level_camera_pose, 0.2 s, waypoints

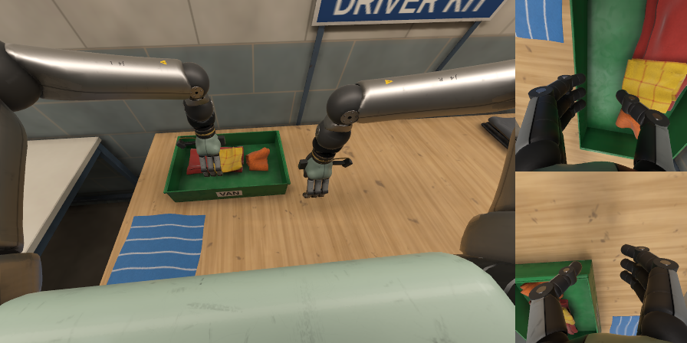R 180 517 307, 1 100 0, 9 0 -100, 59, tips 0 -39 145, 23 38 147, 0 38 146, -23 37 146. L -158 511 377, 0 99 -13, -8 13 99, 46, tips 0 32 145, 23 -31 146, 0 -31 147, -23 -31 146. Base. Head -5 55. Camera 657, 0 82 57, 100 0 0
R545629327501600500509500400059t500500500i500500500m500500500r500500500 L461628344500599487492513599046t500500500i500500500m500500500r500500500 B500500500 E500500

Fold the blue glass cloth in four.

R545629327501600500509500400060 L456623341500599487492513599052t500505500i500496500m500496500r500496500
